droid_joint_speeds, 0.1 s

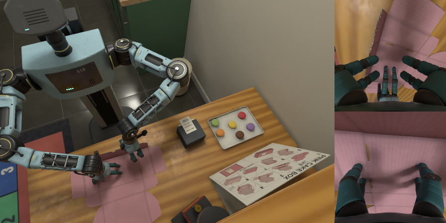R joints 81 18 -102 83 83 -74 -23, 479 -39 804, 1 0 -100, 1 100 0, 112, tips 19 -66 131, 19 66 131, -19 66 131, -19 -66 131. L joints 96 45 -109 116 79 -66 -90, 443 117 873, 17 -11 -98, 95 29 13, 41, tips 19 29 113, 19 -29 113, -19 -30 114, -19 29 113. Torso joints 671. Base. Camera 731 173 1795, -43 18 -89, 37 93 2

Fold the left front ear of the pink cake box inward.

[-0.02, -0.01, -0.01, -0.02, -0.01, 0.02, 0.00, 0.10, 0.000, 0.000, 0.000, 0.000, 0.000, 0.000, 0.000, 0.000, 0.000, 0.000, 0.000, 0.000, 0.00, 0.29, 0.00, -0.08, 0.46, 0.14, 0.08, 0.63, 0.000, 0.000, 0.000, 0.000, 0.000, 0.000, 0.000, 0.000, 0.000, 0.000, 0.000, 0.000, 0.011, 0.000, 0.000, 0.00]
